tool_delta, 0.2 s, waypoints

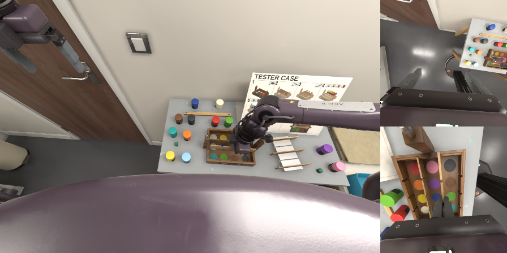R 196 648 232, -8 100 0, -6 0 -100, 3. L -333 256 301, 0 100 0, 100 0 0, 110. Base. Head 0 62. Camera 729, 0 88 47, 100 0 0

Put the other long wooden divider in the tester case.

R500500505501499501497 B500500500 E500500
